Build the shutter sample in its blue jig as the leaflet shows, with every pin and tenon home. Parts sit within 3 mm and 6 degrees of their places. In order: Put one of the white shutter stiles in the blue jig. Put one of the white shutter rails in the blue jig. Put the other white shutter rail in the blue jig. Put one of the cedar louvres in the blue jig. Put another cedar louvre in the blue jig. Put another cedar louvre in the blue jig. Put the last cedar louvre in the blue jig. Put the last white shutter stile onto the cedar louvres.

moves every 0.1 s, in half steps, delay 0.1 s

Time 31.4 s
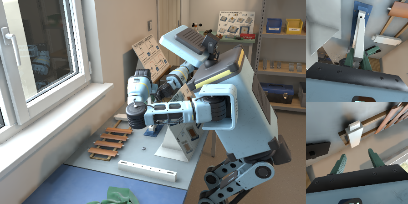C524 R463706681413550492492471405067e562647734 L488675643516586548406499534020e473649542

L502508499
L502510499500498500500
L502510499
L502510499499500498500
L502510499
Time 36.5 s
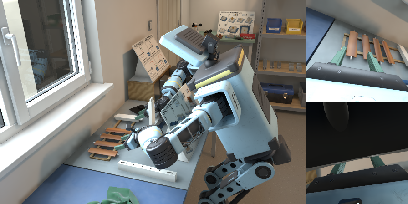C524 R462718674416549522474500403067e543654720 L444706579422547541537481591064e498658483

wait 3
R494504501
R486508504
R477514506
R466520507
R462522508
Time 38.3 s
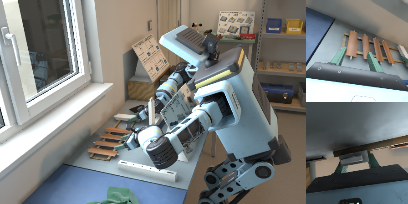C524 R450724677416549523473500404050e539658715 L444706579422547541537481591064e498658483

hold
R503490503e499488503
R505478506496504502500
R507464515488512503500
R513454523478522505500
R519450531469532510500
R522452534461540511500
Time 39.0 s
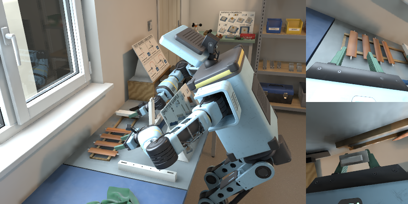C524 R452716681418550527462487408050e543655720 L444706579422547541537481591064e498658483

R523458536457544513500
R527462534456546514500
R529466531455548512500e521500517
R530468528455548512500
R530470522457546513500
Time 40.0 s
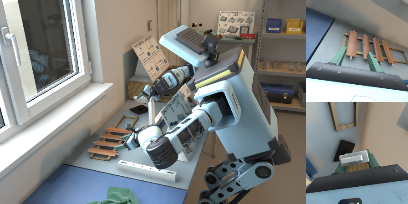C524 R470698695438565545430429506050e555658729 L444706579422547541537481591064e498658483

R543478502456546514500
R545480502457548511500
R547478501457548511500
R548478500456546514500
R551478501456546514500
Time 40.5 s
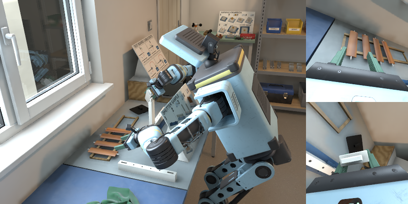C524 R482692695449576540455437563050e562660732 L444706579422547541537481591064e498658483

R552478503457546513500e537498518
R550480504456548514500
R547480503455548512500
R546484503455546512500
R542486505457546513500
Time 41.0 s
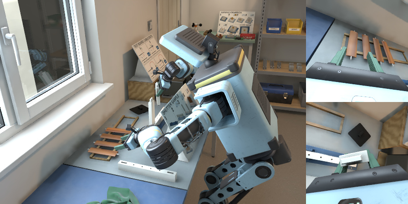C524 R496686696453584527498469595050e574661737 L444706579422547542537481591064e498658483

R534492507461542511500
R527496505469534510500
R519498502479522507500
R512500501486514504500
hold
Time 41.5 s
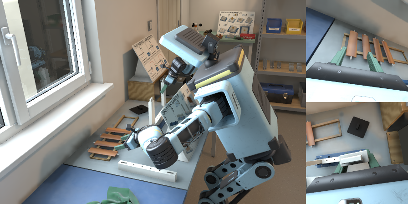C524 R504684697452586516531500595050e584660739 L444706579422547541537481591064e498658483

hold
hold
R501502502
R501504502
R500506500500502500500
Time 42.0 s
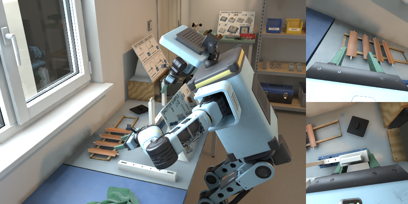C524 R504685698452586516532500595050e585660739 L444706579422547541537481591064e498658483

R497508499
R497508499
R498508501498502501500
R500510500
R500510500
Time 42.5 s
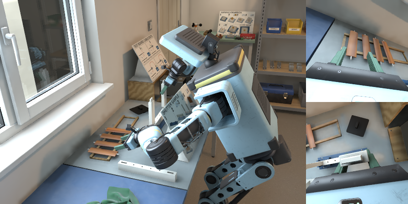C524 R504687697452586516533501594050e585662739 L444706579422547541537481591064e498658483

R500510500
R501510502
R500510500
R500510500
R500510500
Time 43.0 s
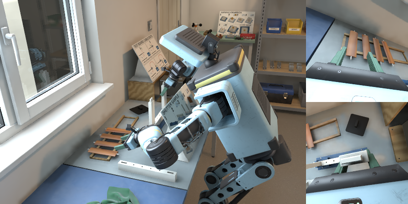C524 R504691698452586516533501594050e586663739 L444706579422547541537481591064e498658483

R500510500
R500510500
R500508500
R500508500
R500506500
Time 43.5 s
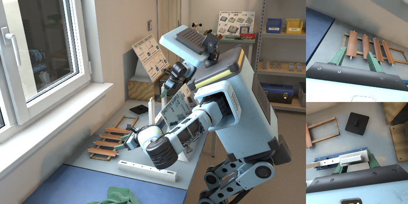C524 R504693697452586516533501594050e586663739 L444706579422547541537481591064e498658483

R498506501
hold
hold
R500504500500500500516
R500502500
hold
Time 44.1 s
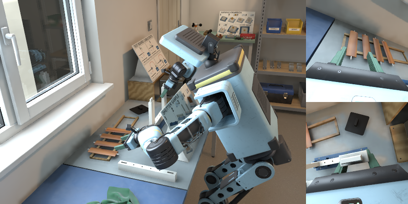C524 R504693698452586516533501594064e586664739 L444706579422547541537481591064e498658483

R500496500 L500502500
R504492500 L502512499494498501500
R510484498e502484504 L504522498488496503500
R517468494 L503532497485494505500
R525452493499496498500 L503540497480492505500
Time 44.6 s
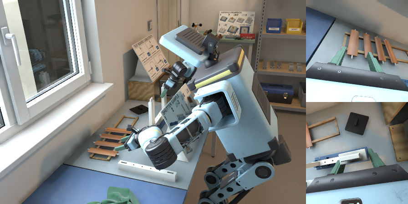C524 R505690697452586516533501594066e587661739 L445709579420548537535487593064e497661485

R530432493497488493500 L504536498482494504500e480516529
R529418496494480487500 L502526499486496504500
R517410503493470484500 L499514498
R501410511493460484503 L499506498497498499500
R473418512496454491500 L500500500
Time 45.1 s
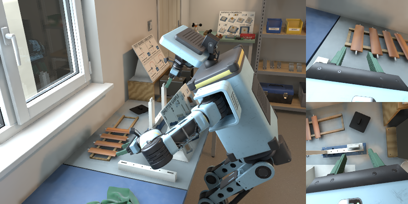C524 R512669697459591504515503599066e586651741 L445717578417549528531499595064e493664490

R445434514501456502500
R421458505511464515500
R409478489522472529500
R407490470532480541500
R412490457535486543500e450510481
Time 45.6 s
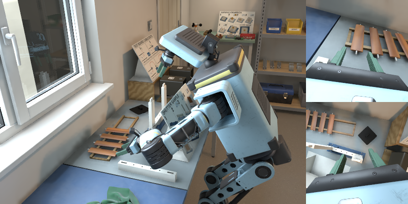C524 R493656697449586498481490598069e571652737 L445716578418550527531499595064e493664490

R427484452531492539500e448504478
R443478456523496531500e450502477
R462478469514498520500
R476482482507500510500
R488490492
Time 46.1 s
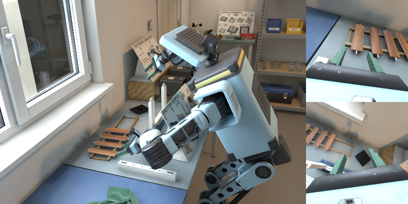C524 R477651687427568512482464591069e559652732 L445716578418550527531499595064e493664490

R497498497
hold
hold
hold
L496504502
L490510502
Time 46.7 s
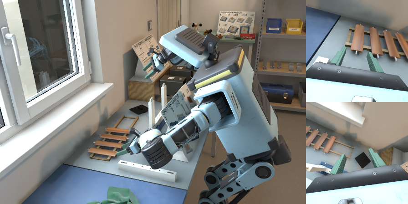C524 R476651686427567513482463591069e558652732 L445717578418550527531499595064e493664490

L481518506502502499500
L476526509
L474528510501502502500
L474524510501502502500
L479516507
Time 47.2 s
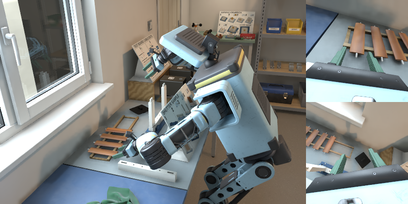C524 R476651686427567513482463591069e558652732 L438723581418549529532498595064e492666494

L486510504
L495506502
L498502501
hold
L500500500500500500472
hold
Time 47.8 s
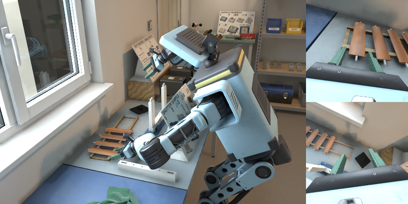C524 R476651686427567513482463591069e558652732 L436724581418549529532498595062e491667495

hold
hold
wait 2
L501490506
L500478515
L502460532501500497500
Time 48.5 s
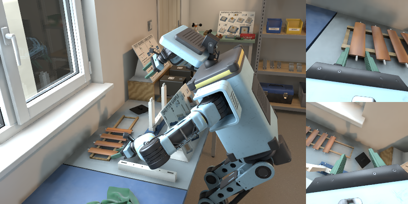C524 R476651686427567513482463591069e558652732 L436723582418549529532498595046e491667495

L505446548502498495500
L508440565502496486500
L510436575504494474500e458466557
L514436579507492462500e456456566
L519440581508490455500
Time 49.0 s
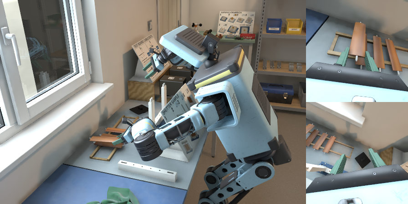C524 R476651686427567513482463591069e558651732 L439708598425560528529491595046e481659508

L526440585506490451500
L529440583506490451500
L533440582506488451500
L538440584504486452500
L542442582503486453500
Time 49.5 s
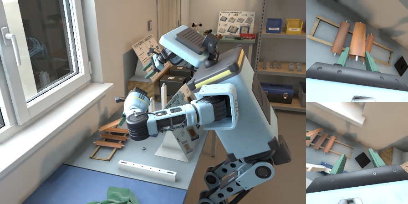C524 R476651686427567513482463591069e558651732 L447691621457586525511477597046e474650532

L545442580503484453500
L551442578503482453500e501466594
L555442578503480453500
L563446575501476453500
L569452570500470452500
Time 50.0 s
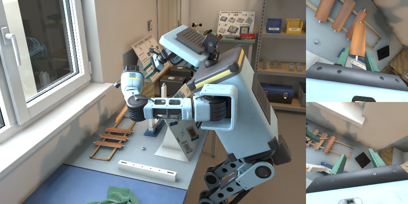C524 R476651686427567513482463591069e558651732 L461675642495597522483477596046e475642559

L573460559502466451500
L577470548503462453500
L577488533504462456500
L576504518504466461500e499536492
L567518502504474470500e495540478
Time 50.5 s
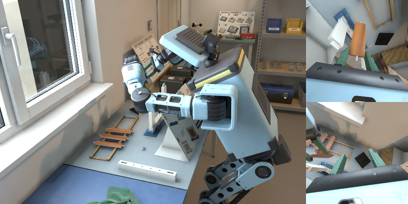C524 R476651686427567513482463591069e558651732 L482667655530591529445492583046e478646568

L554528493502482481500e495542474
L538528492500490491500e497532475
L523522492
L511512495
hold
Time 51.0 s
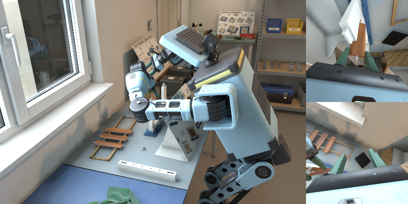C524 R476651686427567513482463591069e558651732 L493673654537587533435499576046e477653563

hold
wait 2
L500502500
L498504501
L497506499
L499508498503500501500
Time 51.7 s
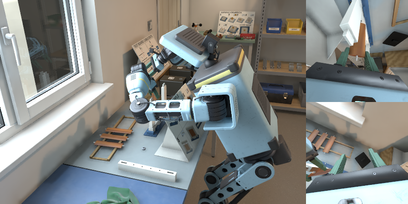C524 R476651686427567513482463591069e558651732 L493674654537587533435499576046e477654563

L500510500
L500510500501500502500
L500510500
L500510500
L500510500
